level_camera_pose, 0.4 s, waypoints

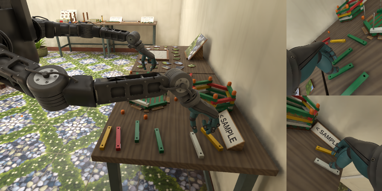R 204 411 497, 1 100 -1, 100 -1 3, 27, tips 15 26 124, 24 68 126, 6 68 126, -10 40 66. L 30 414 1142, 0 100 0, -97 0 25, 28, tips 15 -26 124, 24 -68 125, 6 -68 125, -10 -40 66. Base. Camera 1280, 0 48 88, 100 1 0
R551603374501600499600499503027t500500500i500500500m500500500r500500500 L508603535500600500403500525028t500500500i500500500m500500500r500500500 B500500500

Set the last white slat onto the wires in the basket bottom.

R548616375500600499600500503028 Lt500499500i500499500m500499500
